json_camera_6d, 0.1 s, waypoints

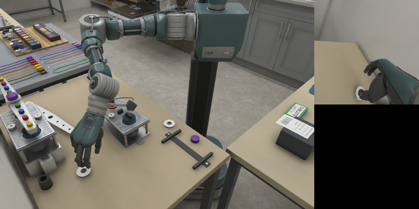R -203 163 721, -12 85 52, -31 46 -83, 49, tips 15 15 124, 24 79 126, 7 78 125, -10 40 66, -22 39 59. Base. Camera 1458, -1 -80 -60
{"arm": {"position": [-0.203, 0.163, 0.721], "rotation": [0.944, 0.260, -0.202, -0.306, 0.464, -0.831], "gripper": 0.049, "thumb": [0.015, 0.015, 0.124], "index": [0.024, 0.079, 0.126], "middle": [0.007, 0.078, 0.125], "ring": [-0.010, 0.040, 0.066], "little": [-0.022, 0.039, 0.059]}, "base": [0.000, 0.000, 0.000]}

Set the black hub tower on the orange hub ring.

{"arm": {"position": [-0.233, 0.177, 0.720], "rotation": [0.800, 0.442, -0.407, -0.574, 0.363, -0.734], "gripper": 0.049, "thumb": [0.015, 0.015, 0.124], "index": [0.024, 0.079, 0.125], "middle": [0.007, 0.078, 0.125], "ring": [-0.010, 0.040, 0.065], "little": [-0.021, 0.039, 0.059]}, "base": [0.000, 0.000, 0.000]}
